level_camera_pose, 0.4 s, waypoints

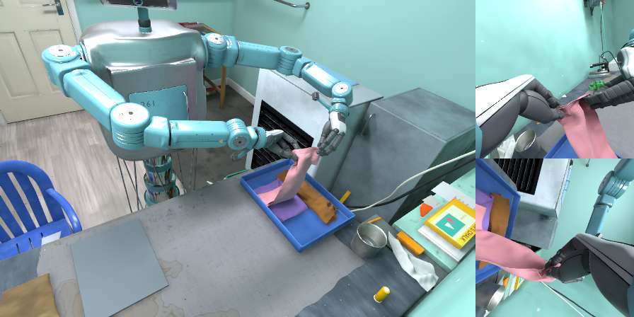R 233 532 676, 82 49 -30, 41 -12 90, 0, tips 13 41 125, 23 48 125, 2 49 126. L 315 511 687, -42 83 -36, -13 34 93, 0, tips 15 -38 125, 21 -50 125, 4 -48 125. Base. Camera 814, 6 64 77, 100 -9 0
R558633419582549470541488590000t500500500i500500500m500500500 L579628422458583464487534593000t500500500i500500500m500500500 B500500500

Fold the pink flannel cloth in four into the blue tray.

R559634418582547468542488590000t504525489i496484493m503490494 L579629421t503472488i498518491m501508496
